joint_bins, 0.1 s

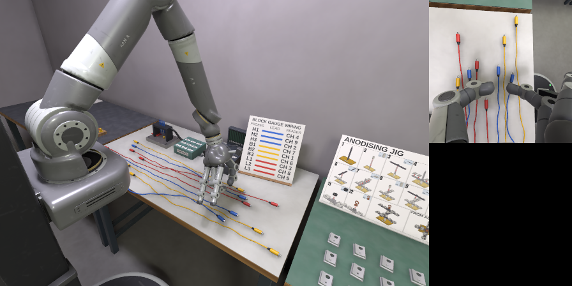R joints 5 35 -9 126 -60 28 -152, 456 -212 119, -4 -42 -91, -100 -3 6, 22, tips 0 -24 158, 30 125 157, 0 21 160, -30 125 157. Torso joints 849. Camera -100 -551 667, 70 52 -49, 61 -79 4

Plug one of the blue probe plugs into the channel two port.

123 131 123 130 122 121 137 37 128 128 128 128 128 128 128 128 128 128 128 128 128
